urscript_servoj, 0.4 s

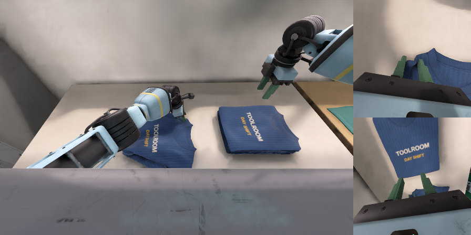R joints 97 52 -83 88 -91 95 126, 502 -341 1074, 1 0 -100, -100 0 -1, 44. L joints 70 -11 -64 21 -112 60 115, 577 -42 821, 9 -35 -93, -100 -2 -9, 31. Torso joints 514. Base. Head 0 52. Camera 92 0 1432, 62 0 -79, 0 -100 0
servoj([1.6854, 0.9106, -1.4470, 1.5372, -1.5939, 1.6616, 2.1991]) # right
rq_move(153) # right
servoj([1.2199, -0.1943, -1.1111, 0.3709, -1.9591, 1.0489, 2.0030]) # left
rq_move(182) # left
set_torso([0.514])
set_base([0.000, 0.000, 0.0000])
set_head([-0.0004, 0.9077])

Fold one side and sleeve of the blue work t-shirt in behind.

servoj([1.6864, 0.9100, -1.4467, 1.5366, -1.5940, 1.6622, 2.1991]) # right
servoj([1.2135, -0.1855, -1.1200, 0.3907, -1.9700, 1.0437, 2.0221]) # left
rq_move(198) # left
